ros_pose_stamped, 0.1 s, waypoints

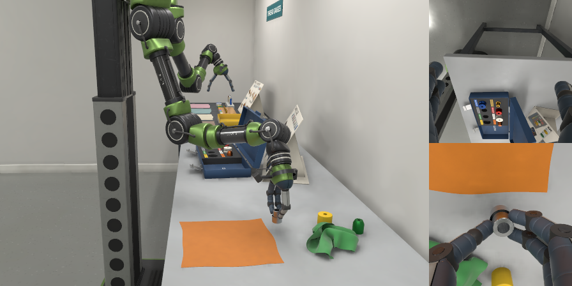R 496 -536 880, -2 8 -100, -26 96 8, 14, tips 0 -16 145, 12 18 147, -12 14 146. L 328 721 1113, 0 -20 -98, 100 0 0, 126, tips 0 75 145, 12 -74 147, -12 -74 147. Base. Camera 311 -1591 1351, -1 97 -24, 100 1 1
right_pose: {position: {x: 0.4958, y: -0.5360, z: 0.8805}, orientation: {x: 0.131, y: -0.990, z: -0.042, w: 0.005}}
right_gripper: {position: 0.0143}
right_thumb: {thumb_x: 0.0000, thumb_y: -0.0155, thumb_z: 0.1452}
right_index: {index_x: 0.0115, index_y: 0.0178, index_z: 0.1466}
right_middle: {middle_x: -0.0115, middle_y: 0.0139, middle_z: 0.1464}
left_pose: {position: {x: 0.3282, y: 0.7206, z: 1.1125}, orientation: {x: 0.703, y: 0.704, z: -0.072, w: 0.073}}
left_gripper: {position: 0.1261}
left_thumb: {thumb_x: 0.0000, thumb_y: 0.0752, thumb_z: 0.1454}
left_index: {index_x: 0.0115, index_y: -0.0741, index_z: 0.1465}
left_middle: {middle_x: -0.0115, middle_y: -0.0741, middle_z: 0.1465}
base: {forward: 0.0000, left: 0.0000, turn_left: 0.000}

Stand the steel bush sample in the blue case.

right_pose: {position: {x: 0.4889, y: -0.5173, z: 0.9272}, orientation: {x: 0.132, y: -0.990, z: -0.043, w: 0.006}}
right_gripper: {position: 0.0001}
right_thumb: {thumb_x: 0.0000, thumb_y: -0.0035, thumb_z: 0.1402}
right_index: {index_x: 0.0115, index_y: 0.0068, index_z: 0.1426}
right_middle: {middle_x: -0.0115, middle_y: 0.0049, middle_z: 0.1424}
left_pose: {position: {x: 0.3280, y: 0.7210, z: 1.1123}, orientation: {x: 0.705, y: 0.702, z: -0.072, w: 0.072}}
base: {forward: 0.0004, left: 0.0005, turn_left: 0.000}
